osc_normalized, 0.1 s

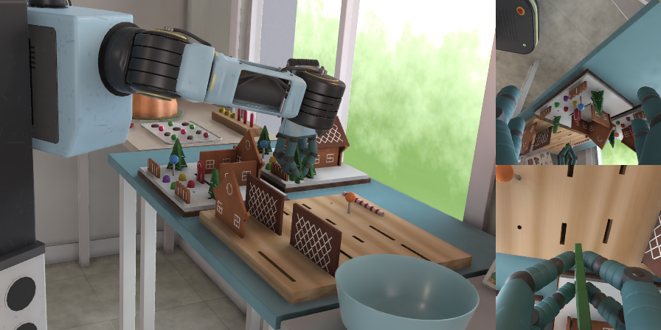R 543 -249 930, 1 0 -100, -93 36 -1, 2, tips 19 -8 131, 19 10 131, -19 9 131, -19 -9 130. L 468 328 1044, 10 -43 -90, 98 22 1, 112, tips 19 66 131, 19 -66 131, -19 -66 131, -19 66 131. Base. Camera -704 -878 1352, 82 50 -29, 53 -84 6

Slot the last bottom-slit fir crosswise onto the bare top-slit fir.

[-0.024, 0.051, 0.016, 0.002, 0.008, 0.120, 1.00, 0.000, 0.000, 0.000, 0.000, 0.000, 0.000, 0.000, 0.000, 0.000, 0.000, 0.000, 0.000, 0.000, 0.000, 0.000, 0.000, 0.000, 0.000, -1.00, 0.000, 0.000, 0.000, 0.000, 0.000, 0.000, 0.000, 0.000, 0.000, 0.000, 0.000, 0.000, 0.000, 0.000, 0.000]
